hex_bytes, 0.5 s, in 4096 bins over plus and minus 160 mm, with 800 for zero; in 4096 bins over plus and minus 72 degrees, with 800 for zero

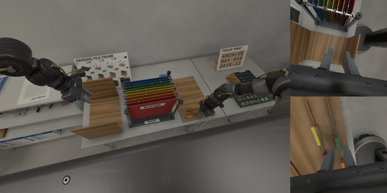R 429 805 332, 1 100 0, 23 -1 -97, 24. L -277 481 280, 34 94 7, 19 0 -98, 31. Base. Head -12 59. Camera 857, 0 86 51, 100 0 0

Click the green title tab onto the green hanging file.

8157F89288037F280EC8A800800800800800800B8D800800800800800
